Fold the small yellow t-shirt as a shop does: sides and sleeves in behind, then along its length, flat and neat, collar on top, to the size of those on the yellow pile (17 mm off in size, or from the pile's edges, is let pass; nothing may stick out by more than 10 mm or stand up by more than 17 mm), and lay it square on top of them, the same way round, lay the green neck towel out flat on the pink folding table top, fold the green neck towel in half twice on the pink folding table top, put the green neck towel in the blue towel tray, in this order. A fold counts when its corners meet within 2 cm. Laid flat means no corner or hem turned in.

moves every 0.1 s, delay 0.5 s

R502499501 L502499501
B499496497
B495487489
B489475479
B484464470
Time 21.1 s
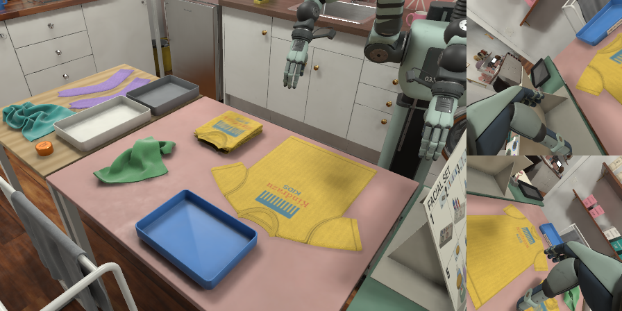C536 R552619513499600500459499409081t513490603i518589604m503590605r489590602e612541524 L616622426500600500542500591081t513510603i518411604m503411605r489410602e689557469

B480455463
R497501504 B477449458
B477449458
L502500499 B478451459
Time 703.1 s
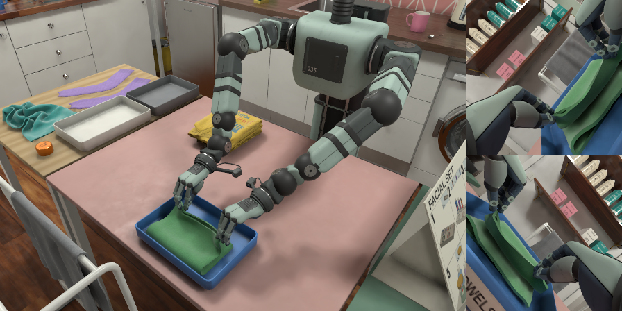C536 R469668422468582452455443432000t512535606i518539604m502545607r489538602e501593513 L493667394454582466566557549000t512467606i518456606m504463605r490462602e590604441

R498494497 L500494497
R498495497 L499494496
R497494497 L498494497
R497494497 L497494497
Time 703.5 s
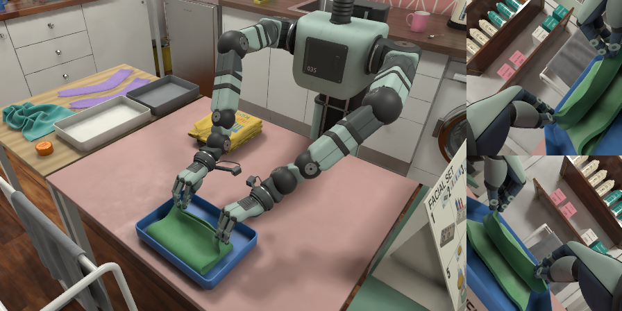C536 R468666422468582453455443432000t512535606i518540605m502546607r489538602e501592513 L493665393454582466566558549000t512467606i518456606m503463605r490462602e590603441

R497494496 L497494496
R496495495 L497495496
R496496495 L497495495
R496495495 L496495495
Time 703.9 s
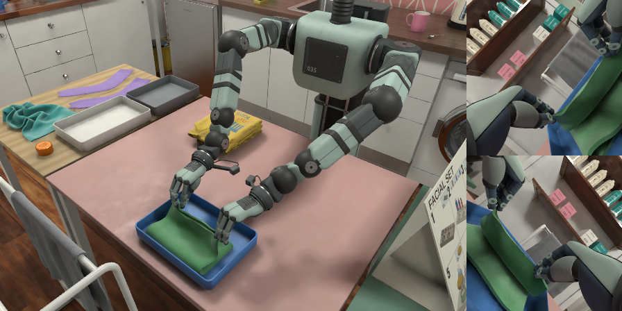C536 R467664420468582452455443432000t512535606i518540605m502546607r489538602e502592513 L493663391454582466566557549000t512467606i518456606m503463605r490462602e590603441

R496495495 L496495496
R496496495 L496495496
R496496496 L497495496
R496495496 L497495496
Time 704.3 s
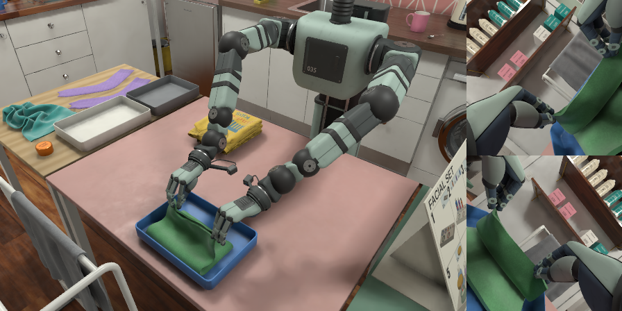C536 R465662418468582453455443432000t512535606i518540605m502546607r489538602e502592513 L491661389454582466566558549000t512467606i518456606m503463605r490462602e588603442

R496495497 L497495497
R497495498 L498496498
R497496498 L499496498500500500500
R497496498 L499496499
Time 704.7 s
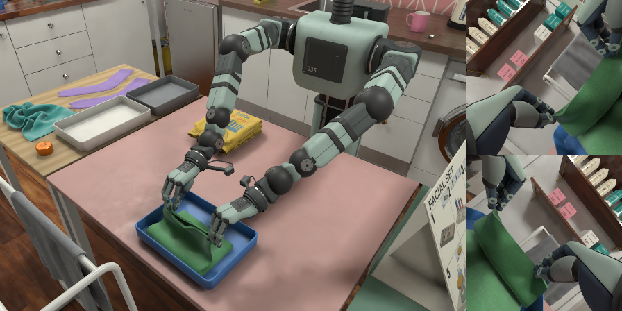C536 R463661415468582452455443432000t512535606i518540605m502546607r489538602e503595512 L489659386454582466566557549000t512467606i518456606m503463605r490462602e585604444

R498496498 L499496499
R498496498 L499496499
R499497499 L500497499
hold
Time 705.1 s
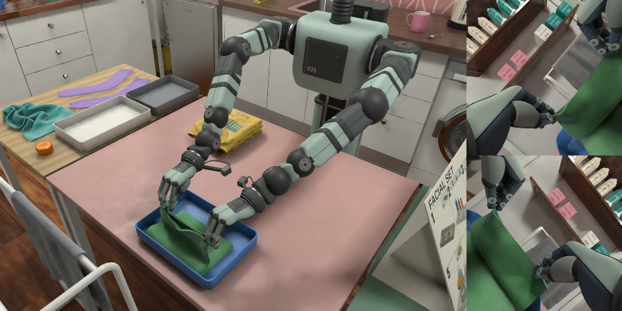C536 R461659413468582452455443432000t512535606i518540605m502546607r489538602e503596511 L487657384454582466566557549000t512467606i518456606m503463605r490462602e583606445

hold
hold
L501498502
R501499502
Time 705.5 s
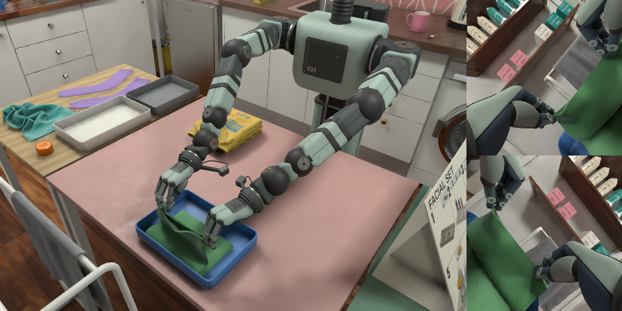C536 R460658411468582452455443432000t512535606i518540605m502546607r489538602e504598511 L486656383454582466566557549000t512467606i518456606m503463605r490462602e582606446

R501500502 L502499503
R501501503 L503499504
R502501503 L504499504
R502501503 L504500504
R502502503 L504500504
R502502503 L504500505
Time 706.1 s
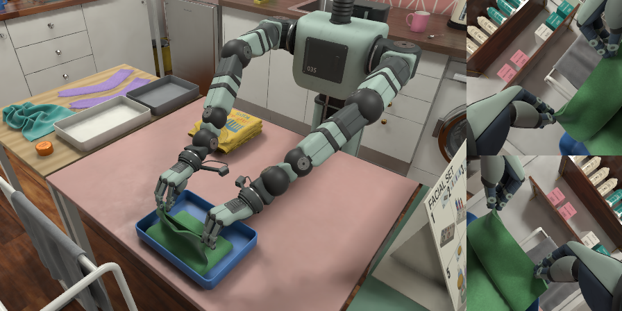C536 R460658411468582452455443432000t512535606i518540605m502546607r489538602e504598511 L486656383454582466566557548000t512467606i518456606m503463605r490462602e582607446

R502502503 L504501505
R502502503 L503501505
R502502504 L503501505
R502502504 L504502504
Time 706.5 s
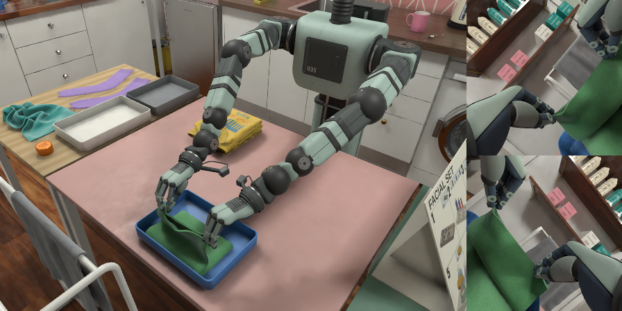C536 R460659412468582452455443432000t512535606i518540605m502546607r489538602e504598511 L487657384454582466566557549000t512467606i518456606m503463605r490462602e583605445

R503502504 L504503505
R504503505 L504503505e502507498
R503502505 L504503505
R504501505 L504504505
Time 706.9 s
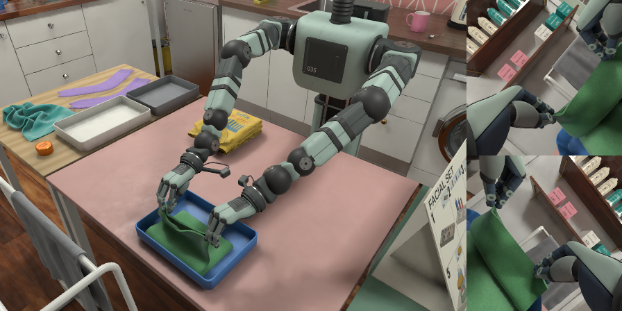C536 R461660412468582452455443432000t512535606i518540605m502546607r489538602e504598511 L488658385454582466566557549000t512467606i518456606m503463605r490462602e585604444

R504501506 L504504505
R503501506 L504503504
R503502505 L503503505
R504501505 L503502504
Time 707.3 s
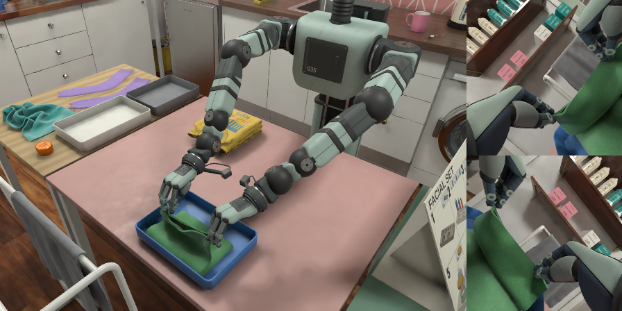C536 R462662413468582452455443432000t512535606i518540605m502546607r489538602e503598511 L489659387454582466566557549000t512467606i518456606m503463605r490462602e587605443

R504501506 L503502504
R504501506 L503502504
R504501505 L503502504
R504502505 L503503504
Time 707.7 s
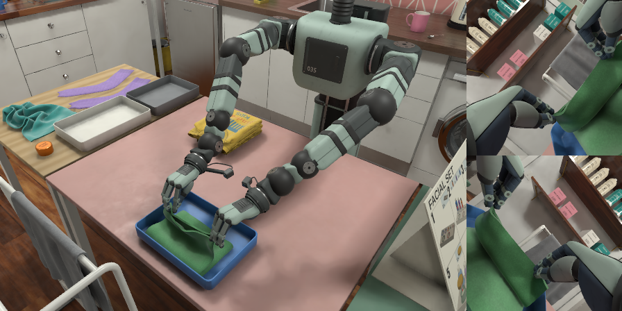C536 R463663415468582452455443432000t512535606i518540605m502546607r489538602e503596512 L490661388454582466566557549000t512467606i518456606m503463605r490462602e588605442

R504503505 L503503504
R504504506 L503503504
R504504506 L503503504
R504504506 L503504504
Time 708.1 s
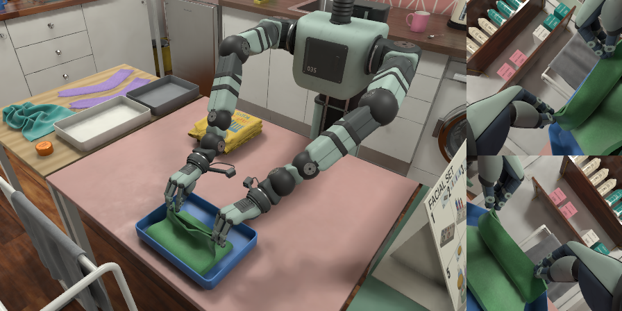C536 R464664417468582452455443432000t512535606i518540605m502546607r489538602e503595512 L491663389454582466566557549000t512467606i518456606m503463605r490462602e588605442

R503504505 L503504504
R503503505 L503504504
R504504505 L503503503
R503503504 L502503503
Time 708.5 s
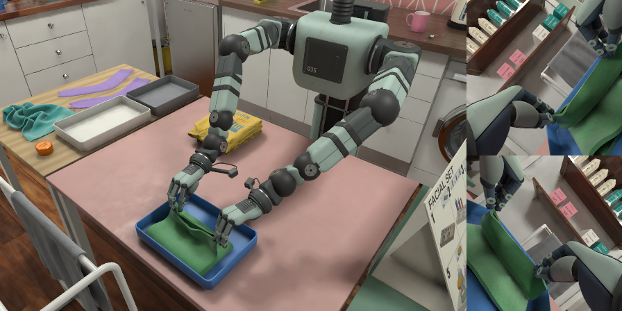C536 R466666418468582452455443432000t512535606i518540605m502546607r489538602e502595512 L492664390454582466566557549000t512467606i518456606m503463605r490462602e589605441

R502503504 L502503504
R502503504 L502502504
R502503504 L503502503
R502503503 L503502503
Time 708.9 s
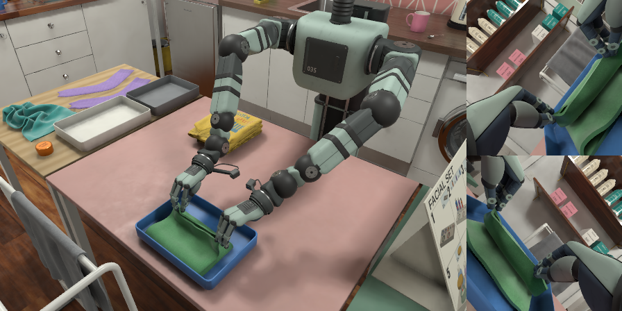C536 R467668421468582452455443432000t512535606i518540605m502546607r489538602e502595513 L493667391454582466566557549000t512467606i518456606m503463605r490462602e590606441

R502503503 L502502503
R502502503 L502502502
hold
hold
